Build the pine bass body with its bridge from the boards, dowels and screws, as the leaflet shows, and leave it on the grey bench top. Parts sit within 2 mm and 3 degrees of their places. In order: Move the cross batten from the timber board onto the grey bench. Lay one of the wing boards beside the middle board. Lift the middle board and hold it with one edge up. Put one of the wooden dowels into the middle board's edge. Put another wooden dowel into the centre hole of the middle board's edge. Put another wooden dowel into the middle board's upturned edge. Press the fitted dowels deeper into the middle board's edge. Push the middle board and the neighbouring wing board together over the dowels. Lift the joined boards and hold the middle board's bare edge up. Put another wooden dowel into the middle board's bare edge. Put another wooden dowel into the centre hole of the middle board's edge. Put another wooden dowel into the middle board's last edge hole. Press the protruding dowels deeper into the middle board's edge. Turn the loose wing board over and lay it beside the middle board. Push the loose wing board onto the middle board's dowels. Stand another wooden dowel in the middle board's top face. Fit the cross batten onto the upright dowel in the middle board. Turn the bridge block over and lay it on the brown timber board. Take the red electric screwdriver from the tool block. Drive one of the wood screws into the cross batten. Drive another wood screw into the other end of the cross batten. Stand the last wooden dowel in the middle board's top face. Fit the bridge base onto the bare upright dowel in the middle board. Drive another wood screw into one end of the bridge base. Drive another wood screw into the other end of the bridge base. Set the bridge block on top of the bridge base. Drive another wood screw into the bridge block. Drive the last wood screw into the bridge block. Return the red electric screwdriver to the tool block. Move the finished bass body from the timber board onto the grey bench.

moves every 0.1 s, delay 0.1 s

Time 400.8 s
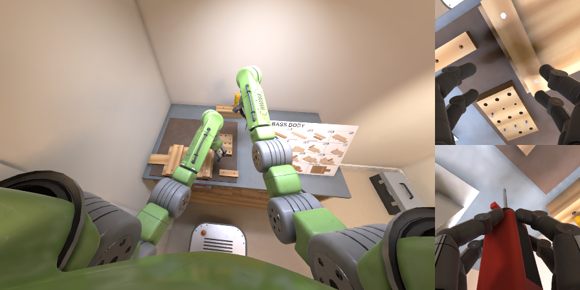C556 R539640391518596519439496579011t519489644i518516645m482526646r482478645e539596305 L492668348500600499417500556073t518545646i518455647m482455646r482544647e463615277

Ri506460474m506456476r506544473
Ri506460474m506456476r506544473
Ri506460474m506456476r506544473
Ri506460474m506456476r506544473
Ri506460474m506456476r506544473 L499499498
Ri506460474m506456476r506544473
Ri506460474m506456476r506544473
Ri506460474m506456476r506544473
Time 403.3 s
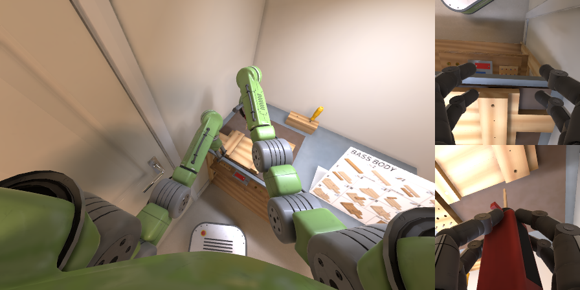C556 R539640391519596519439496579011t519489644i518516645m482526646r482478645e539596305 L492668348500600499417501556073t518545646i518455647m482455646r482544647e463615277

Ri506460474m507456476r506544473 B497501514
Ri506460474m507456476r506544473
Ri506460474m507456476r506544473
Ri506460474m507456476r506544473
Ri506460474m507456476r506544473
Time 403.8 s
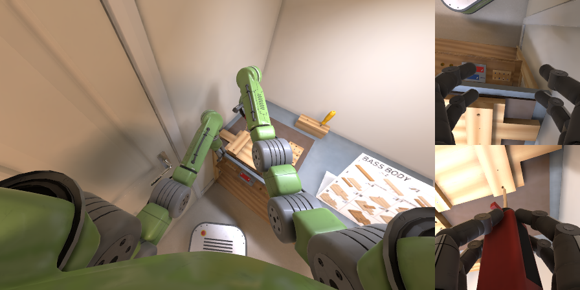C556 R539640392519596519439496579011t519489644i518516645m482526646r482478645e539596305 L492668348500600499417501556073t518545646i518455647m482455646r482544647e463615278

Ri506460474m507456476r506544473
Ri506460474m507456476r506544473
Ri506460474m507456476r506544473
Ri506460474m507456476r506544473
Ri506460474m507456476r506544473
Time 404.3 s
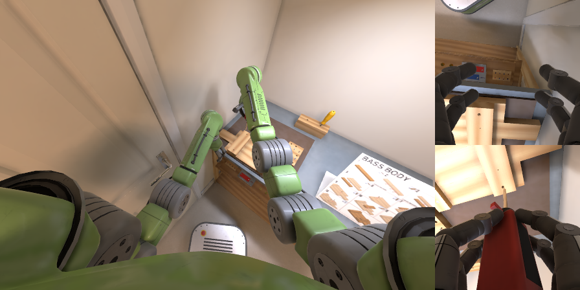C556 R539640391518596519439496579011t519488644i518516645m482526646r482478645e539596305 L492668348500600499417500556073t518545646i518455647m482455646r482544647e463615278

Ri506460474m507456476r506544473 Lt500499500i500501500m500501500r500499500
R507498494i506460474m507456476r506544473 Lt500493500i500507500m500507500r500493500
R516499487i506460474m507456476r506544473 Lt500488500i500512500m500512500r500488500
R529501481i506460474m507456476r506544474 Lt500488500i500512500m500512500r500488500
R538501476i506460474m507456476r506544474 Lt500488500i500512500m500512500r500488500
